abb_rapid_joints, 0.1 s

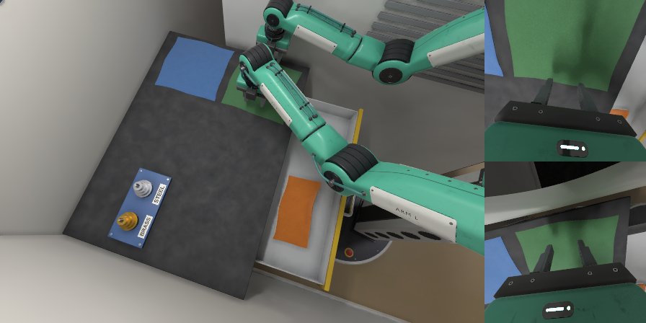R joints 31 -2 -2 68 -4 -99 86, 665 -229 881, 0 -4 -100, -99 -11 0, 50. L joints 36 -14 -25 56 6 -93 -56, 640 -40 880, -1 -5 -100, -99 -10 1, 51. Torso joints 828. Base. Camera 473 385 1606, 13 -27 -96, -89 -46 0
T_ROB_R: MoveAbsJ [30.7,-2.1,-1.7,68.2,-3.5,-98.5,85.6], vmax, fine, tool0;
T_ROB_R: g_MoveTo 49.6;
T_ROB_L: MoveAbsJ [35.7,-14.1,-24.7,56.1,6.2,-92.9,-55.6], vmax, fine, tool0;
T_ROB_L: g_MoveTo 50.5;
Set_torso [827.6];
Set_base [0.0,0.0,0.0];

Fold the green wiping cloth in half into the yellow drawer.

T_ROB_R: MoveAbsJ [30.3,-2.0,-0.8,66.2,-2.7,-96.1,85.4], vmax, fine, tool0;
T_ROB_L: MoveAbsJ [36.3,-14.3,-25.2,52.7,5.7,-90.6,-55.9], vmax, fine, tool0;
Set_base [-0.1,0.1,0.0];
